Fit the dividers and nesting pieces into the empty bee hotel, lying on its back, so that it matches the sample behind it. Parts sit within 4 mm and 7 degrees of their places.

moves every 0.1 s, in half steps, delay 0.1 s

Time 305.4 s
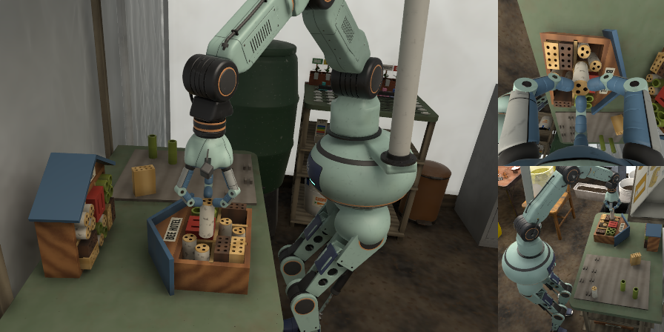C525 R485600419500600500411500546023t500480633i517509633m484509633e532498481

R492534493
R495528494
R496518497
R500512500
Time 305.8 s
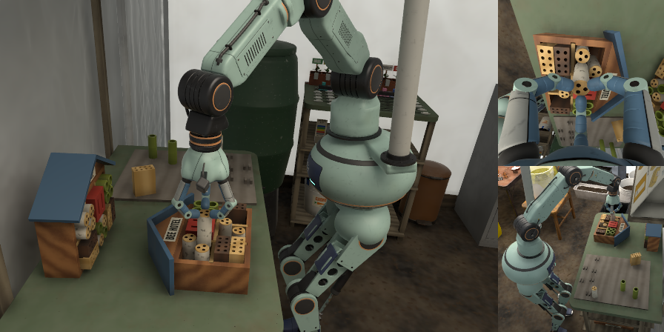C525 R484606418501600500411501546023t500480633i517509633m484509633e530502479

R501512502
R500508500
hold
R500500500
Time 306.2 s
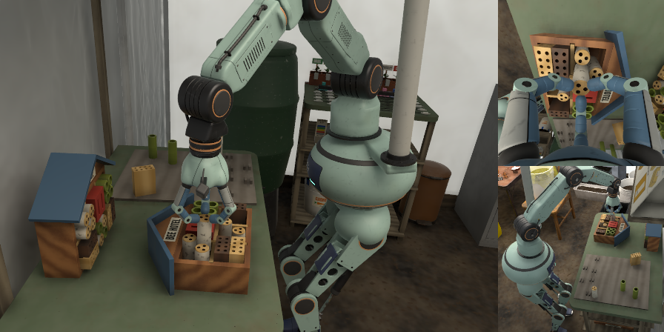C525 R484609418501600500411501546023t500480633i517509633m484509633e529503479

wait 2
Ri493495495m507496495
R500508500
R500524500
R501538502t500504498i493496496m505496497
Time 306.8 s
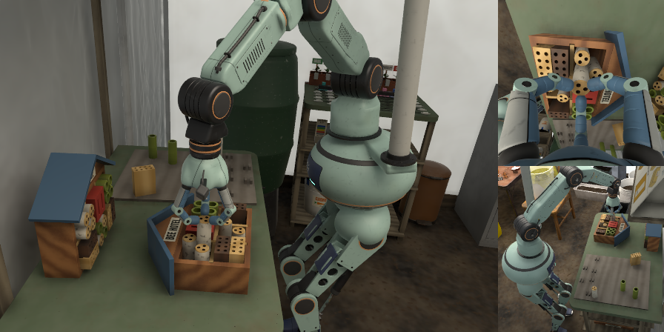C525 R484610418501600500411501546023t500480633i517509633m484509632e529504479

R502544504t500503498i495496496m504497497
R501540502
R501530502
R503518501t500502499i497498499m502499499
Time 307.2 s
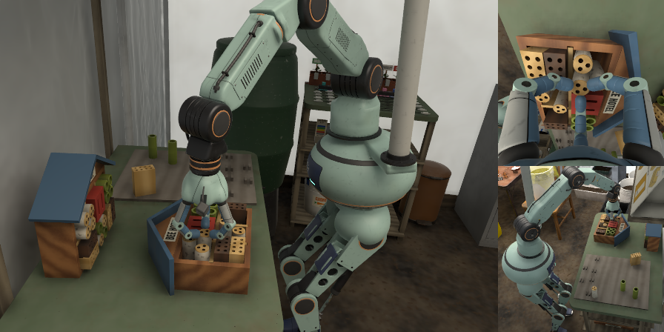C525 R484619419501600500411501546023t500479633i517508632m484509632e528508477

R502508499t500501500i500501500m500501500
Rt500498500i502502500m498501500
Rt500496500i504503500m496502500
Rm496502500
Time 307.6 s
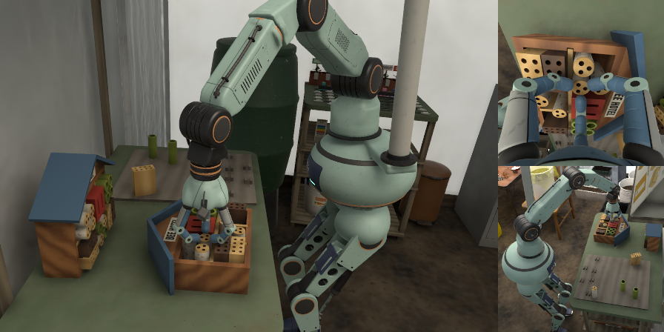C525 R485621419501600500411501546025t500478633i518509632m483509632e527509476

Rt500498500m497502500
hold
Rt500501500i500501500
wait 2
R500480509500498500500t500498500i502501500m498501500
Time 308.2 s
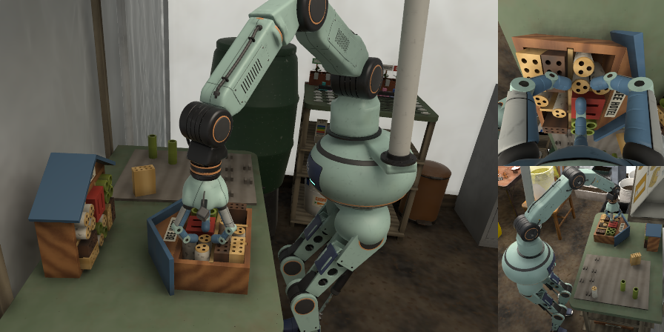C525 R485620419501600500411501546031t500476633i521512633m479512632e527509476

R498460523500496500500
R498458553500494500500
R498472580502492499500
R499484599502492499500
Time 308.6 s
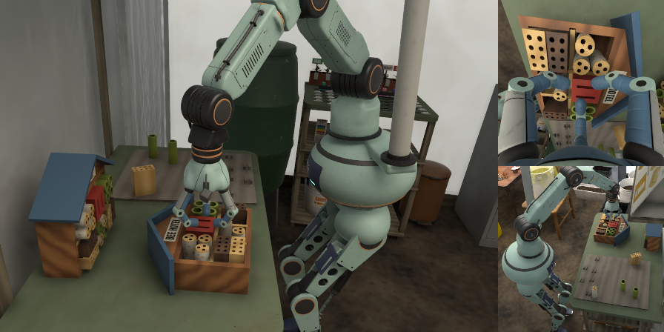C525 R484614427500600500409500542035t500474633i523513633m478512632e528502481

R499494604500490500500
R497498609500490500500
R497498609502490499500
R498498606502490499500
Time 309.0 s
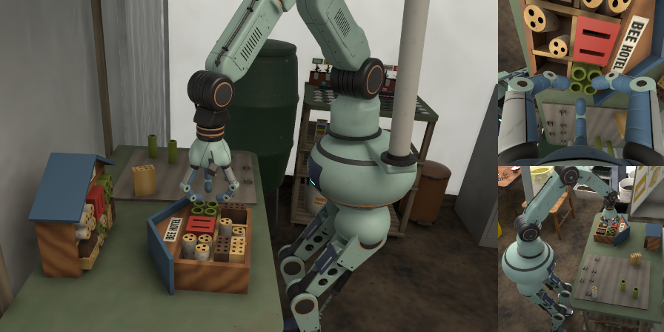C525 R484612450500600499407500536036t500474633i523513633m478513632e529491493

R499500608501490502500
R498500606501490502500
R498498606502488499500
R497498609502488499500
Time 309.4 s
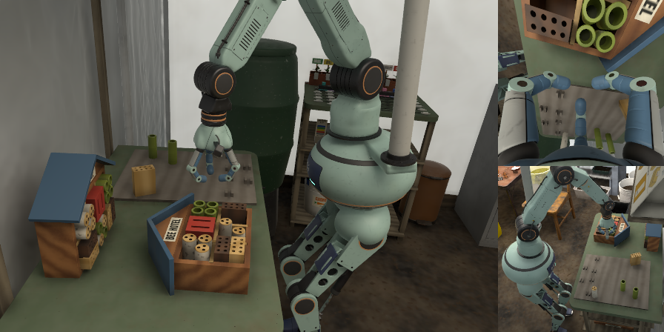C525 R484612473500600500404500528036t500474633i523513633m478513632e530484505

R498500606502488499500
R499500608502488499500
R499500608502488499500
R496500607501488502500
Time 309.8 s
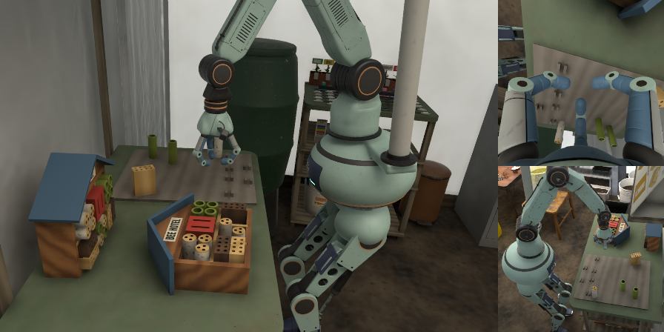C525 R484612497500600500402500519036t500474633i523513633m478513632e531480517

R496498607501488502500
R498498606502488499500
R497500605502488499500
R497500605503488501500
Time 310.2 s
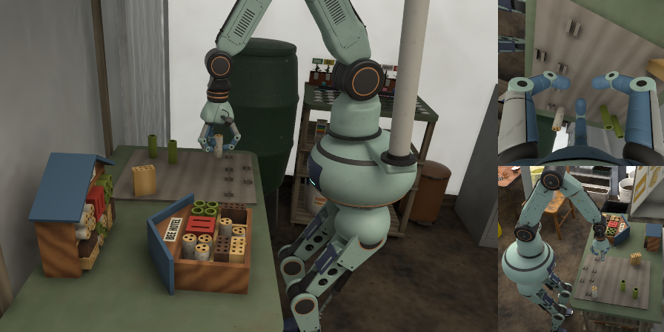C525 R483612521500600500401500510036t500474633i523513633m478513632e532478527

R498500606503490501500
R498500606500490500500
R497500609500490500500
R498502606503490501500
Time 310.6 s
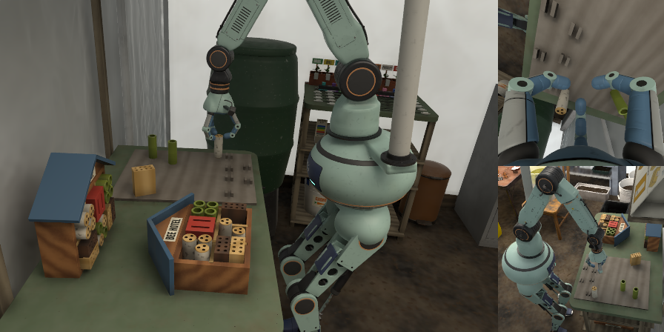C525 R483612544500600499400500502036t500474633i523513633m478513632e532477537

R498504602503490501500
R497510591502492499500
R497518578502494499500
R498526548503494501500
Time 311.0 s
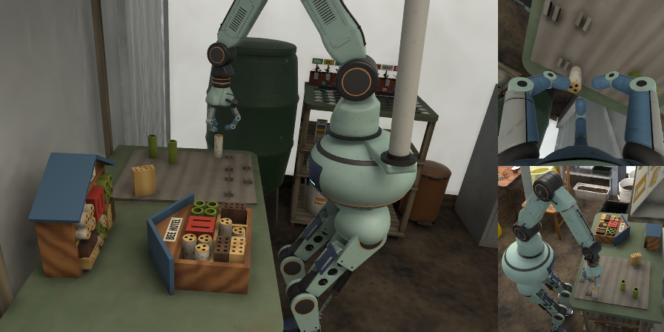C525 R482613565500600500400500495036t500474633i523513633m478513632e530479547

R499526525
R500518509
R501506502500498500500
hold
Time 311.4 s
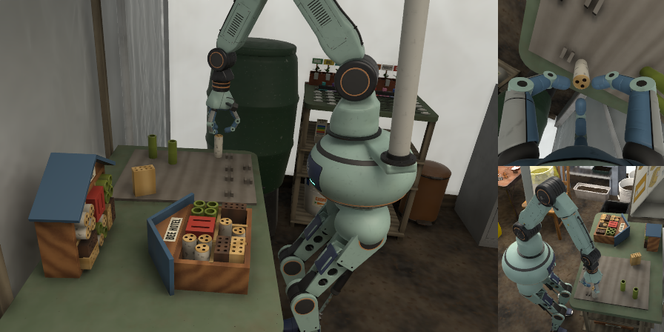C525 R482618571499600501400499493036t500474633i523513633m478513632e527483551

hold
R499516498500502500500
R499530498t500506500i495498500m504498500
R498524501
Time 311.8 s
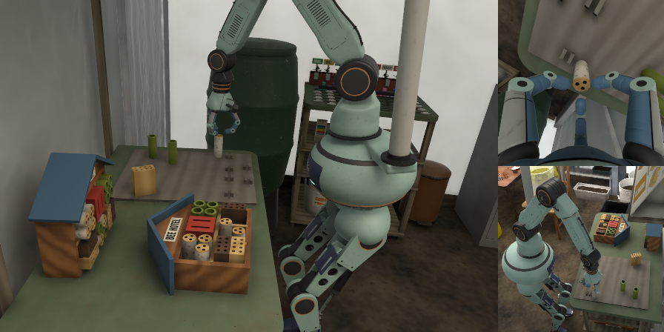C525 R482620570499600500400499493035t500474633i523513633m478513632e526483552

Ri495498500
Rt500504500i495497500m504498501
Ri496497500m504498500
Rt500503500i495497500m504498500
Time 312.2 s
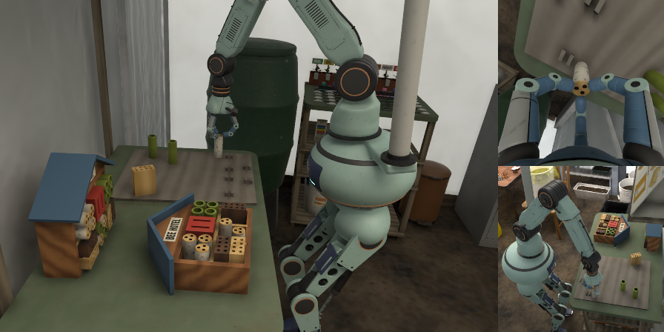C525 R482622571499600500400499493023t500481633i517510633m482510633e524485552

Rt500500499i499499499m501499499
R500502500t500502497i496497496m504498497
Rt500504496i493496494m507496495
Rt500505496i492496494m508496495
R500496500t500504498i494497497m505497497
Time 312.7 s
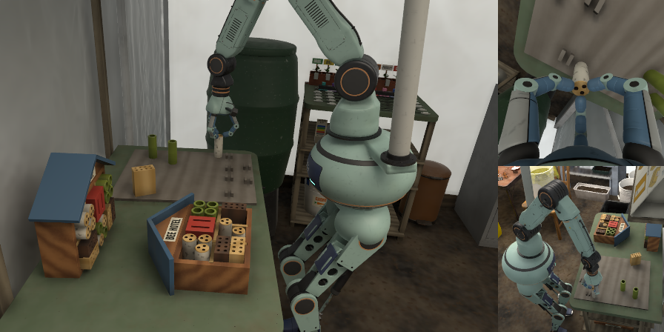C525 R482622571499600500400499493023t500480633i517509633m483509633e524485552

R500478500
R500456500
R500428500
R501410497
